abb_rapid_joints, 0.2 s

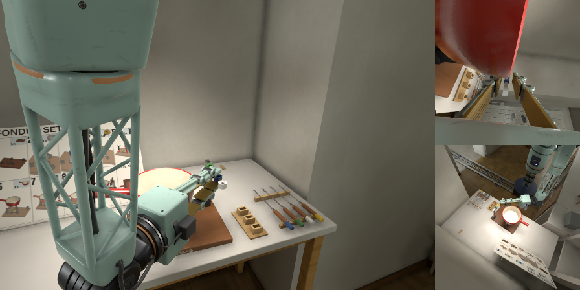R joints -21 73 93 71 -86 -103, 988 18 895, 64 -77 2, -1 1 100, 32. Torso joints 161. Camera 462 223 1200, 87 -36 -34, -37 -93 3
MoveAbsJ [-20.5,73.1,93.0,71.0,-86.4,-103.0], vmax, fine, tool0;
g_MoveTo 31.7;
Set_torso [160.5];

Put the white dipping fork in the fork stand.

MoveAbsJ [-19.5,72.7,95.0,70.0,-86.7,-101.4], vmax, fine, tool0;
